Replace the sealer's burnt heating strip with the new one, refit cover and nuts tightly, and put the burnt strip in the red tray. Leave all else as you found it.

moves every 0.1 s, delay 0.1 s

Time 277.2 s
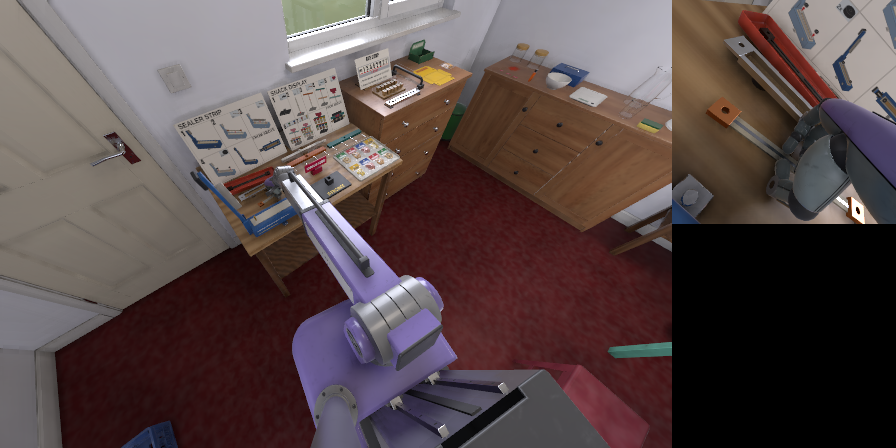C557 R424709425500600500426500567000t518536604i519558603m506536586r492531578l482532569e459653388

R501498500t500507497i501494497m500498496r500499496l502499496
R500496500i501493497m501498496r500499496l502500496
R500493500m501498496r500499496l501500496
R501491499t501507496m500499496r500499496l501499496
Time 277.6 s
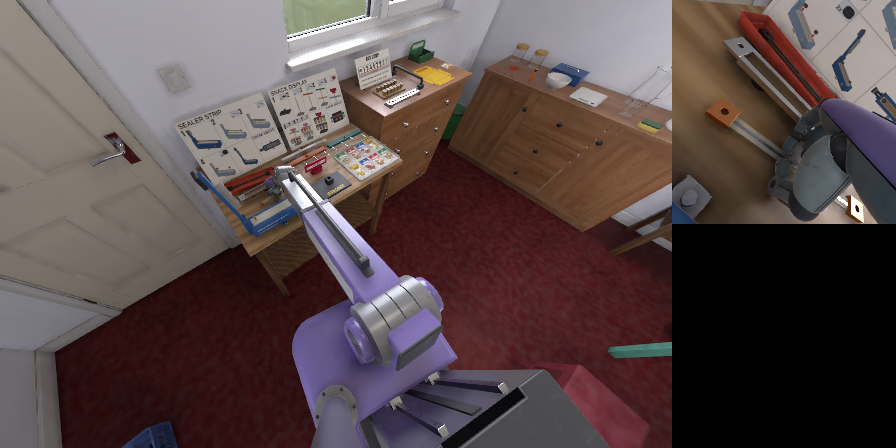C557 R424709425500600500426500567000t517536604i519558604m507533581r492530573l484531564e459653388

R501490499m500499496r500499496l500499496
R501489500m500499496r500499496l500500496
R501488500m500499496r500499496
R501487500m500499496r500499496
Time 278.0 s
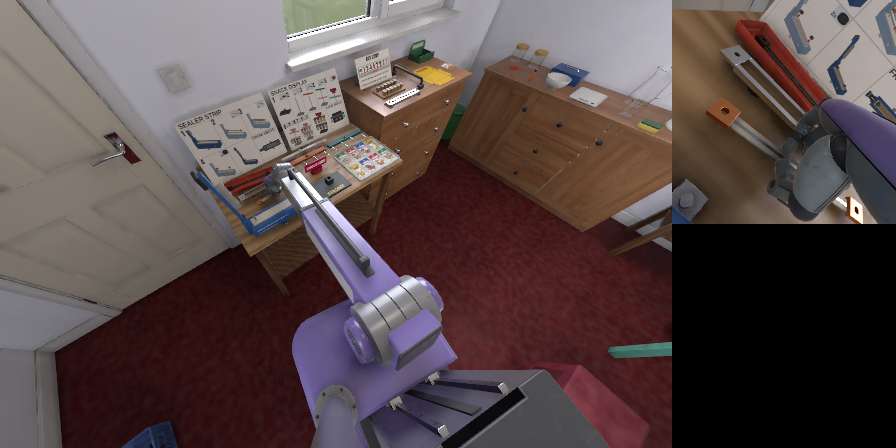C557 R424705425500600500426500567000t518536605i519558604m507532576r492529568l483531559e459649388

R501490499m500500496r500500496l500500498
hold
hold
R501498500m500501498r500500497
R501493500
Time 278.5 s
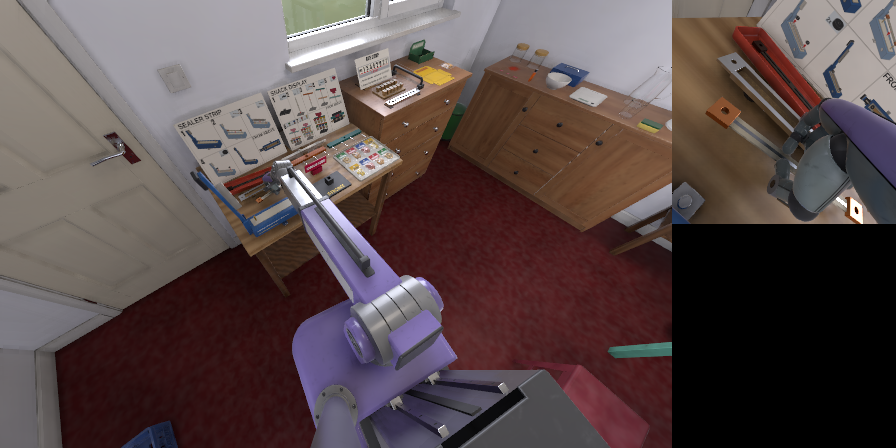C557 R424702425500600500426500567000t518536605i519558604m507532572r492529565l483531556e459647388

R501487500
R501480499
R501473499
R502467497
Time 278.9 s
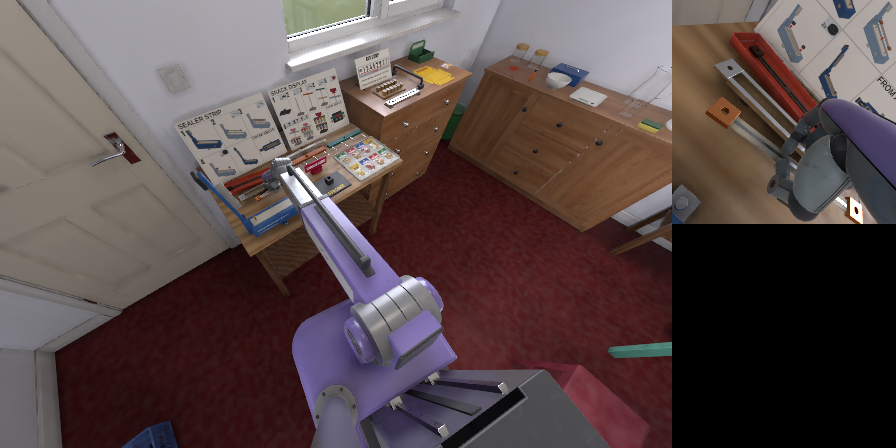C557 R424697425500600500426500567000t518536605i519558604m507533570r492528564l483531556e460641388

R503463493
R505467479500502500500
R507475466500505500500
R509486459501506500500
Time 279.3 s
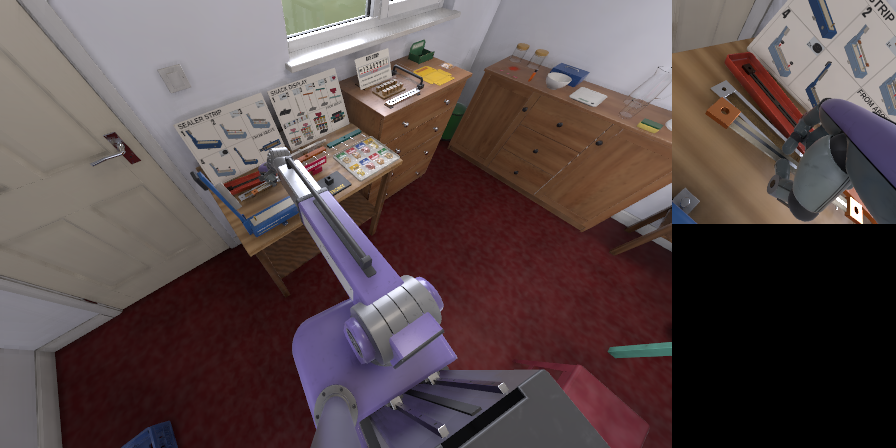C557 R425685422500600500426500568000t518536605i519558604m507533570r492528564l483531556e461632384

R509496457500506500500
R509501461500506499500
R508502465500505499500
R507501469500504500500
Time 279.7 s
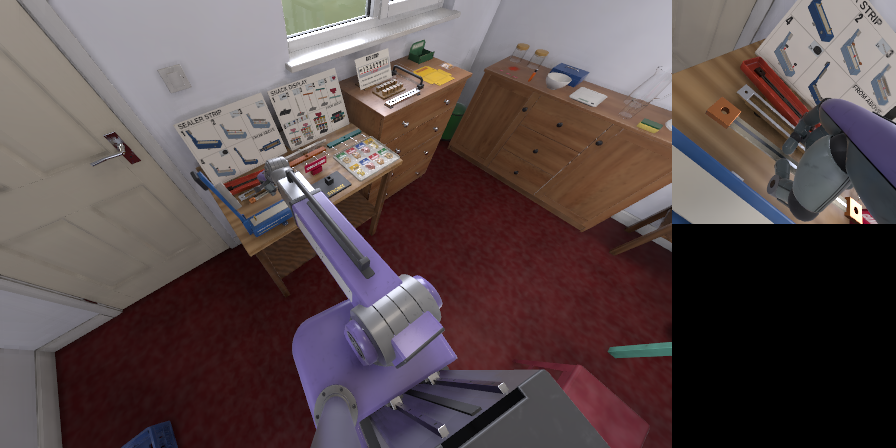C557 R429682404501600501433500575000t518536605i519558604m507533570r492528564l483531556e464629362

R506502473500504500500
R506503477
R505504482500502499500
R503505489
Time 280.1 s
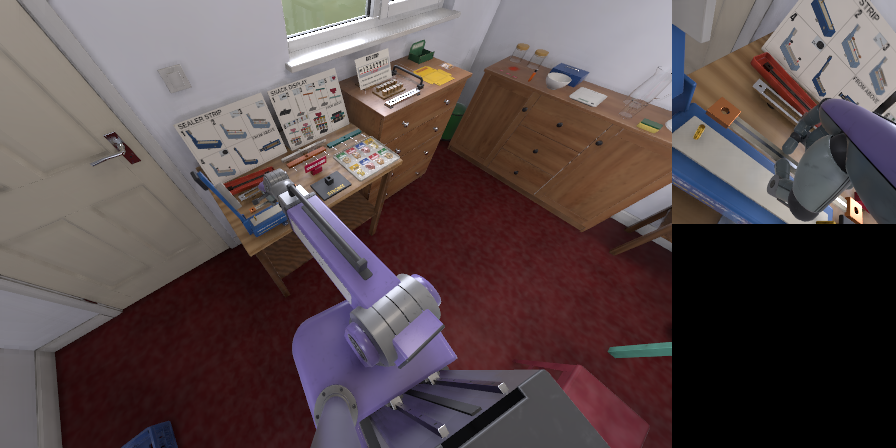C557 R431683394501600502437499577000t518536605i519558604m507533570r492528564l483531556e466630354

R502507495499501500500
hold
R501501500
hold
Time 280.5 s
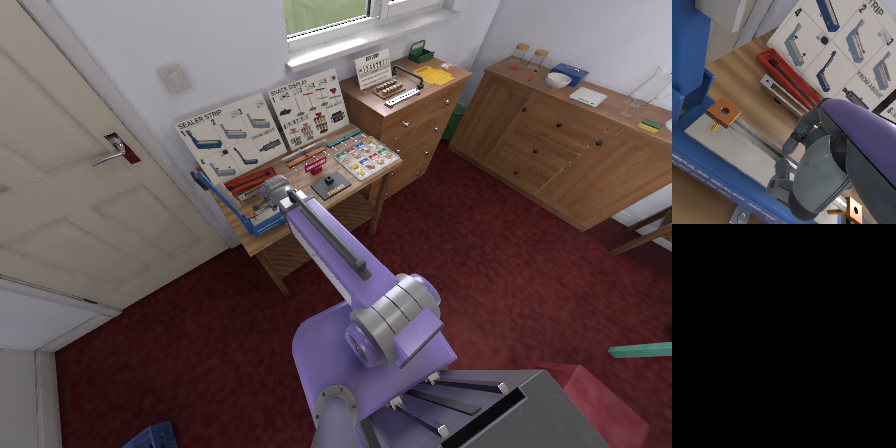C557 R431686391501600501438500578000t518536605i519558604m507533570r492528564l483531556e466632351

hold
R501500500
R501502500
R501503500500501501500
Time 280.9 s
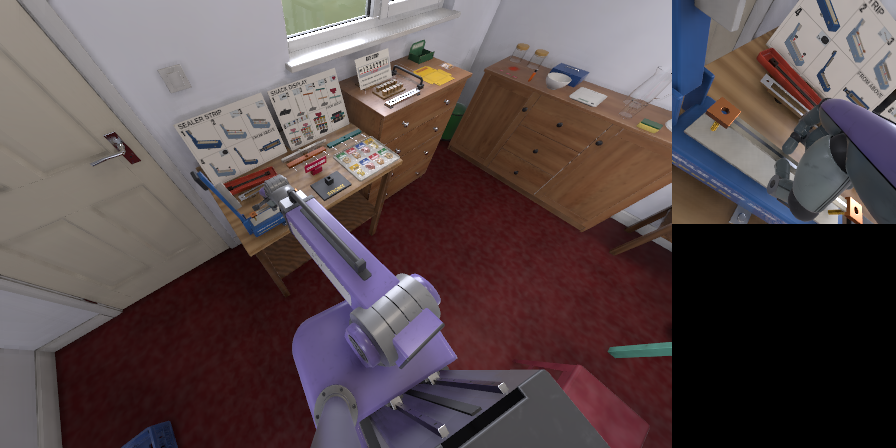C557 R431686391501600501438500578000t518536605i519558604m507533570r492528564l483531556e466632351

R501503500
R501504500500500500500
R501505499
hold
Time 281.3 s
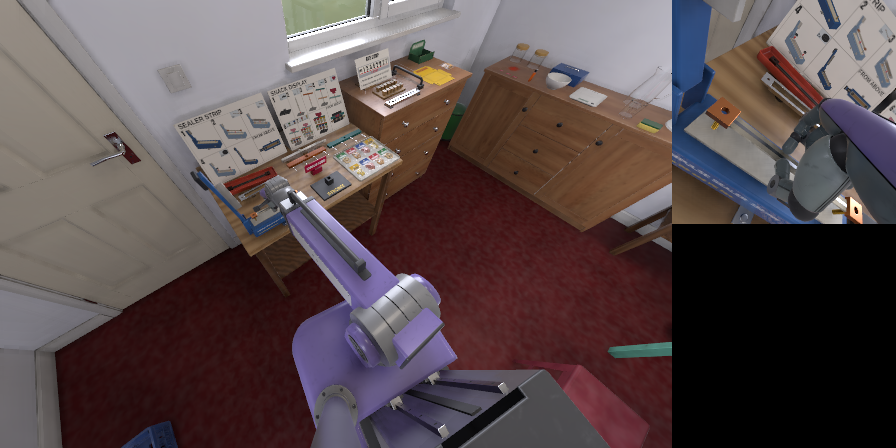C557 R431688391501600501438500579000t518536605i519558604m507533570r492528564l483531556e466634351

hold
hold
R501502500
R501505500
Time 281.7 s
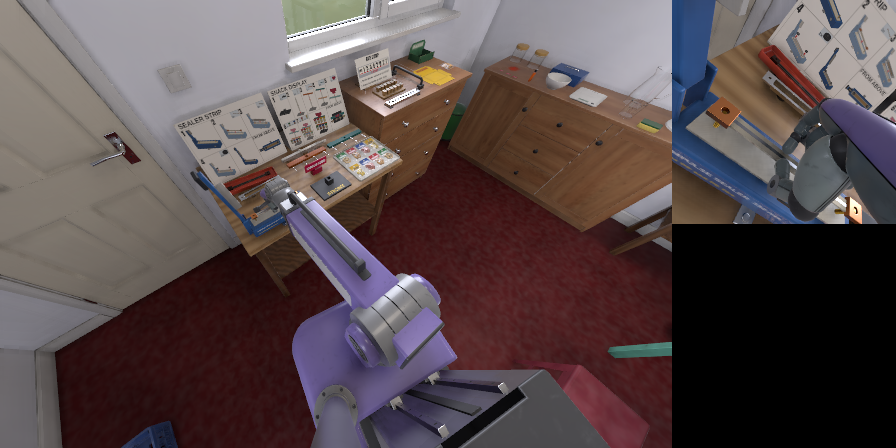C557 R431689391501600501438500579000t518536605i519558604m507533570r492528564l483531556e466634351

R501507500
R501507500
R501508500
R501507500
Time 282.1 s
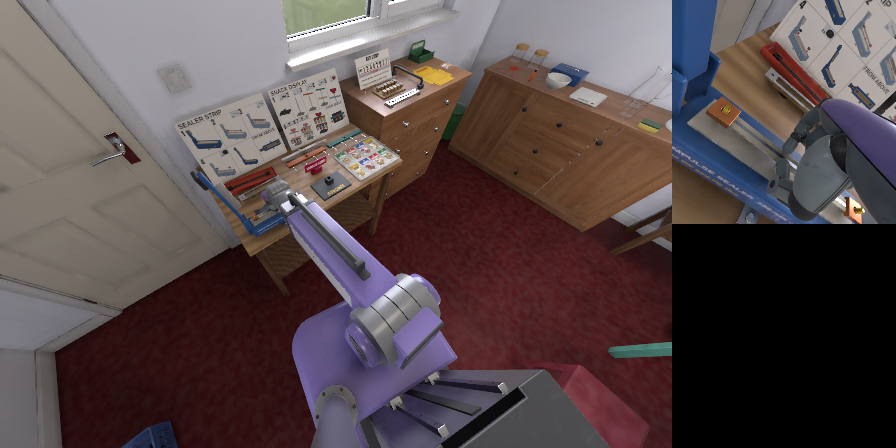C557 R431692391501600501438500579000t518536605i519558604m507533570r492528564l483531556e466637351

R501506500
R501505500t501506497i501495498
Rt500502499i500498499r500500499
Rt500499500i500501500r500500501
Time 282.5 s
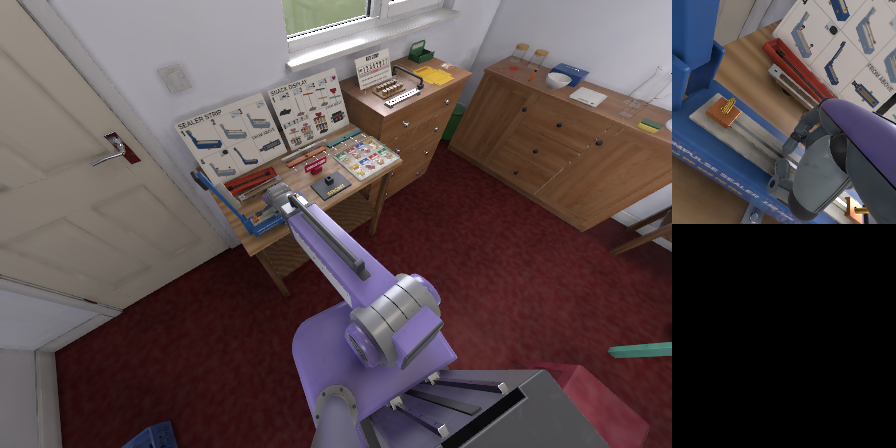C557 R431695391501600501438500579000t518536605i519558604m507533570r492528564l483531556e466639352

Rr499500500
Rt500498500i500501500r500500499
Rt500497500i499504501m500500504r500500503l500500503
Rm500501505l500500508
Rm499502511r499502509l500500507
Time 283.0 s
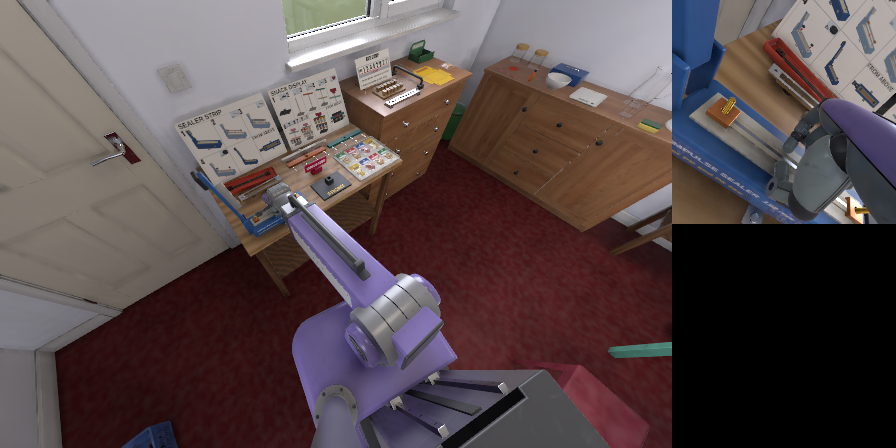C557 R431695391501600501438500579000t518533604i518561604m507533572r492528566l483531557e466639352

Rm500501506r499501506l500501509
R501496500m500501504
R501493500m500501503r500501503l500501505
R501489500r500501503l500502505
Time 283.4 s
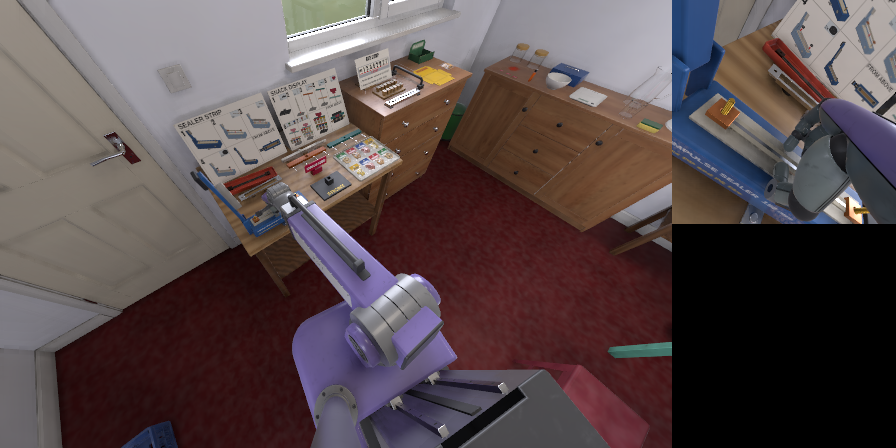C557 R431694391501600501438500579001t518532604i518563605m507534580r492530574l482531566e466639352

R501486500m500501503r500501503l500501502
R501484500m500501503l500501502
R501484500m500501503r500501501l500500502
R501489500m499501503
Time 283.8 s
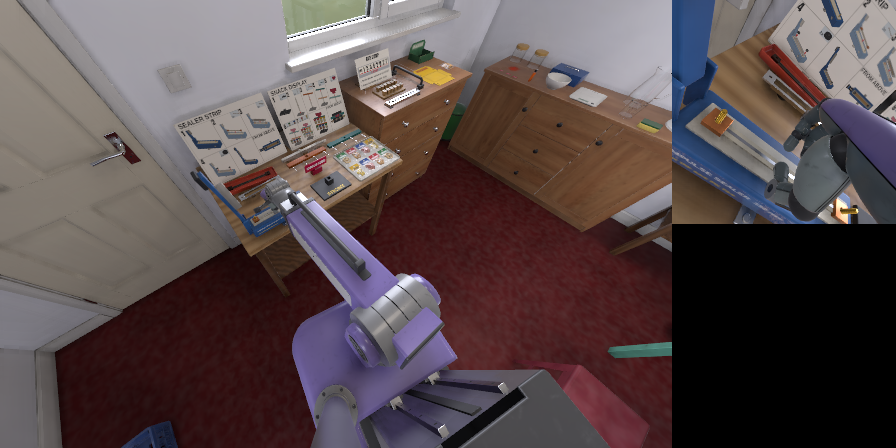C557 R431689391501600501438500579002t518532604i518563605m507535583r492531577l482532569e466635351

Rm499501503
hold
R501499500
hold
Rt500499501i500502502m500501501
Rt500493507i499510510m500505509
Rt502478515i501524515m499525528
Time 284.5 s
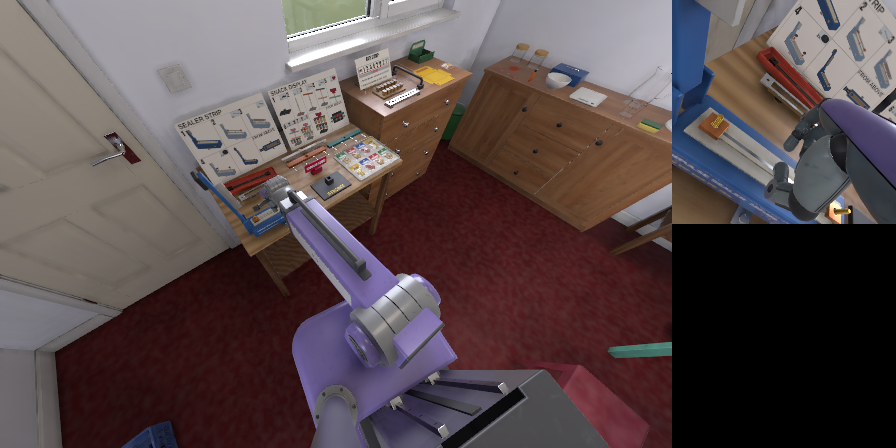C557 R431687391501600501438500579003t518532605i518564606m506536587r492532578l482532571e466633351

Rt500469516i504534512m498545534
Rt499468511i506530505m500556526
Rt497477503i505516500m502546511
Rt498487500i503507498m502529501
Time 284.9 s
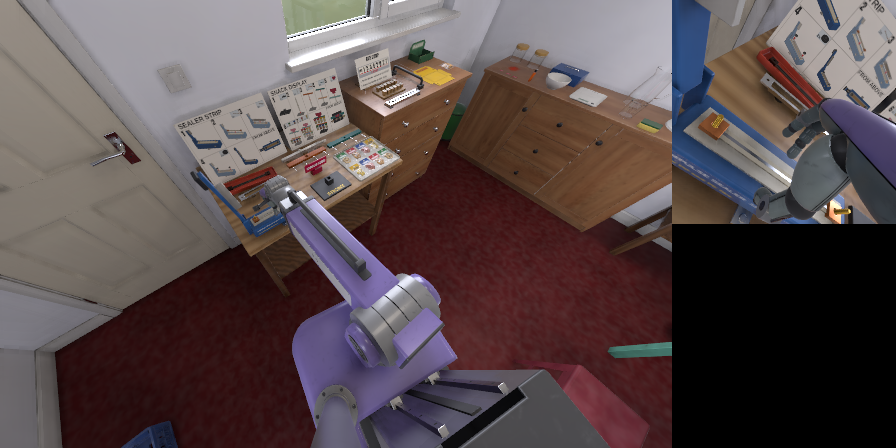C557 R431687391501600501438500579069t518503622i521596621m504577621r492532578l482532571e466633351

Rt498494499m501513499
Rt499498500
R499498503t499505500i500498501m500494500
R495498509t500509500i500494502m500490500
